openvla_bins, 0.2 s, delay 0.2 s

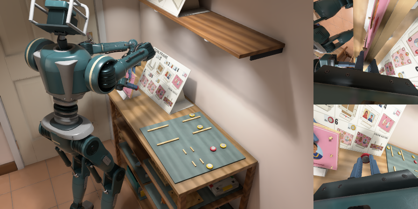R -136 -105 1824, 82 25 51, 54 -7 -84, 21. L -162 -180 1950, -2 100 -2, 86 3 51, 12. Base. Camera 1879, -1 -83 -55

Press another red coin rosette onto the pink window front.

121 107 147 125 126 106 1 128 128 128 128 128 128 1 128 128 128
